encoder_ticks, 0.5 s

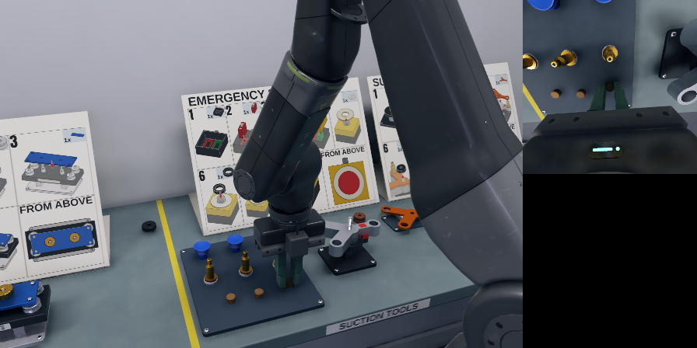R joints -4 42 110 0 28 27, 438 -40 26, 0 0 -100, -40 -92 0, 15. Torso joints 509. Base. Camera 8 401 548, 67 -59 -46, -67 -75 -1
2005,2526,3302,2052,2365,2355,15,509,0,0,2048

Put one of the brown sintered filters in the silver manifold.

2011,2492,3300,2052,2401,2350,0,509,0,0,2048
